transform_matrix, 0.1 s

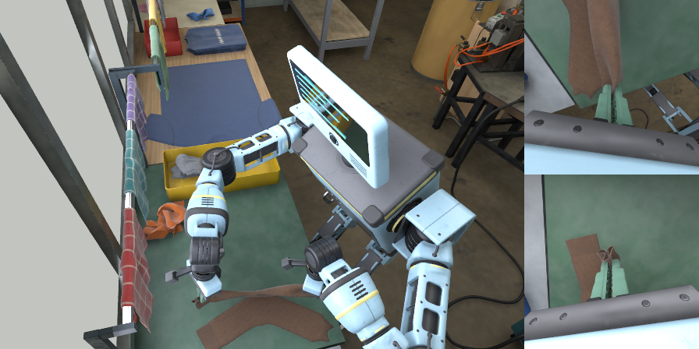R 619 -8 111, 18 5 -98, 3 -100 -5, 5. L 345 147 110, 0 0 -100, -83 -56 0, 4. Base. Camera 714 411 1086, -38 -55 -75, -83 55 2
right matrix: 0.983 0.029 0.179 0.619 0.020 -0.998 0.055 -0.008 0.180 -0.050 -0.982 0.111; gripper: 0.005
left matrix: 0.563 -0.826 -0.001 0.345 -0.826 -0.563 0.001 0.147 -0.001 0.000 -1.000 0.110; gripper: 0.004
base: 0.000 0.000 0.000

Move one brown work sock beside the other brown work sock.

right matrix: 0.978 0.036 0.206 0.626 0.022 -0.997 0.069 0.014 0.208 -0.063 -0.976 0.086; gripper: 0.007
left matrix: 0.564 -0.826 0.001 0.352 -0.826 -0.564 0.002 0.170 -0.002 -0.002 -1.000 0.087; gripper: 0.007
